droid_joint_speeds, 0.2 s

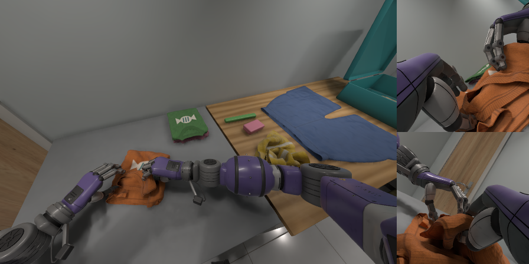R joints 65 35 -79 106 -11 2 57, 406 117 830, 20 69 -69, 26 64 72, 0, tips 15 45 122, 24 56 126, 4 56 125, -13 50 122. L joints -1 48 2 114 136 -22 -97, 424 224 826, 54 -43 -72, -57 45 -69, 43, tips 15 -18 124, 21 -76 125, 4 -76 125, -13 -74 122. Torso joints 403. Base. Head -11 47. Camera 174 -16 1283, 67 -14 -73, -20 -98 0

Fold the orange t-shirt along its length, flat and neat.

[0.00, 0.00, 0.00, 0.00, 0.00, 0.00, 0.00, 1.00, 0.000, 0.000, 0.000, 0.000, 0.000, 0.000, 0.000, 0.000, 0.000, 0.000, 0.000, 0.000, -0.01, -0.02, 0.02, -0.02, 0.00, -0.03, -0.01, 0.61, 0.000, 0.000, 0.000, 0.000, 0.005, 0.000, 0.000, 0.013, 0.002, 0.000, 0.000, 0.000, 0.000, 0.000, 0.000, 0.00, 0.00, 0.00]
